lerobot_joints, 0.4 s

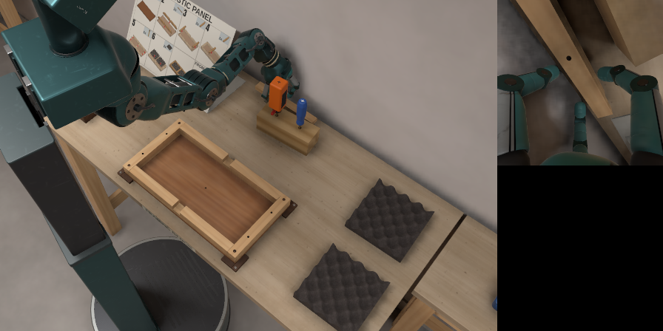R joints -23 43 48 -40 -73 -106, 628 149 41, 8 -1 -100, -71 70 -6, 62, tips 0 -40 153, 31 18 152, -37 21 153. Torso joints 750. Base. Camera -89 -745 1351, 31 45 -84, 83 -56 0
{"j1.pos": -22.6, "j2.pos": 42.8, "j3.pos": 48.0, "j4.pos": -40.3, "j5.pos": -73.0, "j6.pos": -106.2, "grip.pos": 42, "thumb_x.pos": 0.0, "thumb_y.pos": -40.3, "thumb_z.pos": 152.7, "index_x.pos": 30.6, "index_y.pos": 17.7, "index_z.pos": 152.5, "middle_x.pos": -37.0, "middle_y.pos": 21.4, "middle_z.pos": 152.8, "t1.pos": 750.3, "forward.pos": 0.0, "left.pos": 0.0, "turn_left.pos": 0.0}

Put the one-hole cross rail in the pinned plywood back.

{"j1.pos": -22.6, "j2.pos": 42.9, "j3.pos": 45.6, "j4.pos": -40.8, "j5.pos": -71.1, "j6.pos": -104.5, "grip.pos": 42, "thumb_x.pos": 0.0, "thumb_y.pos": -40.2, "thumb_z.pos": 152.6, "index_x.pos": 30.6, "index_y.pos": 17.0, "index_z.pos": 152.4, "middle_x.pos": -36.8, "middle_y.pos": 20.9, "middle_z.pos": 152.7, "t1.pos": 750.3, "forward.pos": 0.0, "left.pos": 0.0, "turn_left.pos": 0.0}
